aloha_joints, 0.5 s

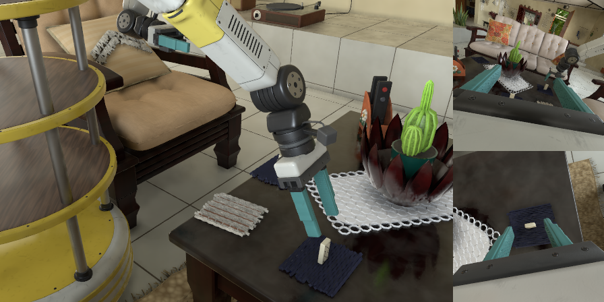R joints 38 93 36 60 72 -37 90, 746 -381 105, 34 -26 -90, -68 -74 -4, 64. L joints 39 80 3 119 104 81 -21, 533 121 310, 75 -66 -7, -65 -75 9, 110. Camera 512 -971 588, 8 87 -49, 100 -8 1
[0.685, 1.389, 0.053, 2.079, 1.823, 1.417, -0.370, 1.00, 0.659, 1.631, 0.628, 1.039, 1.263, -0.638, 1.568, 0.58]

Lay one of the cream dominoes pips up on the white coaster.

[0.685, 1.389, 0.053, 2.079, 1.823, 1.417, -0.370, 1.00, 0.625, 1.649, 0.632, 0.985, 1.316, -0.696, 1.538, 0.58]
